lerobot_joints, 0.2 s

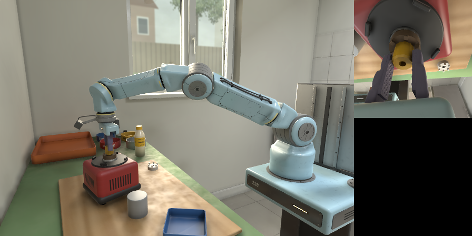R joints 13 60 -32 48 1 93 108, 684 -283 1038, 1 1 -100, 12 -99 -1, 27. Torso joints 580. Base. Camera 787 510 1277, -43 -88 -18, -90 44 -1
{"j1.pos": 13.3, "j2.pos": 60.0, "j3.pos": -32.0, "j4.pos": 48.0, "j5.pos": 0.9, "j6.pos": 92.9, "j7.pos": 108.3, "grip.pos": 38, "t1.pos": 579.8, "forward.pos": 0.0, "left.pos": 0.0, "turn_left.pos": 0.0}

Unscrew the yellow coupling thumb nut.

{"j1.pos": 15.3, "j2.pos": 59.8, "j3.pos": -25.6, "j4.pos": 46.4, "j5.pos": -4.6, "j6.pos": 91.9, "j7.pos": 83.4, "grip.pos": 0, "t1.pos": 579.7, "forward.pos": 0.0, "left.pos": 0.1, "turn_left.pos": 0.0}
